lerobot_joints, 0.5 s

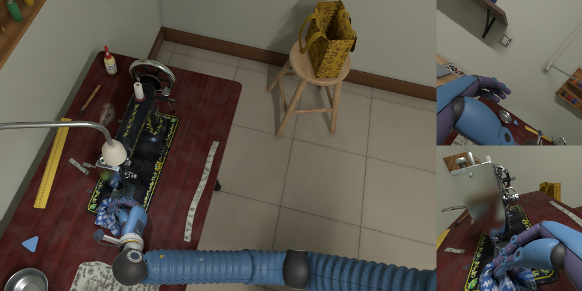R joints 49 10 -22 79 -41 -98 135, 961 -342 792, 75 -34 -56, -41 -91 0, 0, tips 13 31 144, 23 42 143, 6 45 143, -10 41 137. L joints 37 -2 -6 141 16 -86 82, 634 72 1117, 51 -85 -15, -86 -51 -4, 116, tips 15 27 139, 23 -111 142, 6 -111 142, -11 -111 137. Torso joints 262. Camera 620 5 1929, 8 -48 -87, -97 -24 5
{"right_j1.pos": 48.7, "right_j2.pos": 9.8, "right_j3.pos": -21.9, "right_j4.pos": 78.6, "right_j5.pos": -41.0, "right_j6.pos": -98.5, "right_j7.pos": 134.7, "right_grip.pos": 0, "right_thumb_x.pos": 13.4, "right_thumb_y.pos": 31.1, "right_thumb_z.pos": 144.1, "right_index_x.pos": 23.2, "right_index_y.pos": 42.0, "right_index_z.pos": 143.0, "right_middle_x.pos": 5.7, "right_middle_y.pos": 45.2, "right_middle_z.pos": 142.7, "right_ring_x.pos": -10.4, "right_ring_y.pos": 41.1, "right_ring_z.pos": 137.4, "left_j1.pos": 37.1, "left_j2.pos": -1.6, "left_j3.pos": -6.3, "left_j4.pos": 141.0, "left_j5.pos": 15.7, "left_j6.pos": -86.4, "left_j7.pos": 82.2, "left_grip.pos": 100, "left_thumb_x.pos": 15.1, "left_thumb_y.pos": 26.8, "left_thumb_z.pos": 138.8, "left_index_x.pos": 23.1, "left_index_y.pos": -110.9, "left_index_z.pos": 142.2, "left_middle_x.pos": 6.0, "left_middle_y.pos": -110.8, "left_middle_z.pos": 142.1, "left_ring_x.pos": -10.5, "left_ring_y.pos": -111.5, "left_ring_z.pos": 137.5, "t1.pos": 261.8}

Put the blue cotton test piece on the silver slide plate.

{"right_j1.pos": 50.6, "right_j2.pos": 9.8, "right_j3.pos": -25.3, "right_j4.pos": 73.8, "right_j5.pos": -46.8, "right_j6.pos": -101.6, "right_j7.pos": 134.3, "right_grip.pos": 0, "right_thumb_x.pos": 15.4, "right_thumb_y.pos": 40.0, "right_thumb_z.pos": 143.1, "right_index_x.pos": 21.7, "right_index_y.pos": 36.8, "right_index_z.pos": 140.4, "right_middle_x.pos": 5.5, "right_middle_y.pos": 42.7, "right_middle_z.pos": 141.0, "right_ring_x.pos": -10.4, "right_ring_y.pos": 41.6, "right_ring_z.pos": 137.7, "left_j1.pos": 37.1, "left_j2.pos": -1.6, "left_j3.pos": -6.3, "left_j4.pos": 140.9, "left_j5.pos": 15.7, "left_j6.pos": -86.4, "left_j7.pos": 82.2, "left_grip.pos": 100, "left_thumb_x.pos": 15.1, "left_thumb_y.pos": 26.8, "left_thumb_z.pos": 138.8, "left_index_x.pos": 23.1, "left_index_y.pos": -110.9, "left_index_z.pos": 142.2, "left_middle_x.pos": 6.0, "left_middle_y.pos": -110.8, "left_middle_z.pos": 142.1, "left_ring_x.pos": -10.6, "left_ring_y.pos": -111.5, "left_ring_z.pos": 137.5, "t1.pos": 261.8}
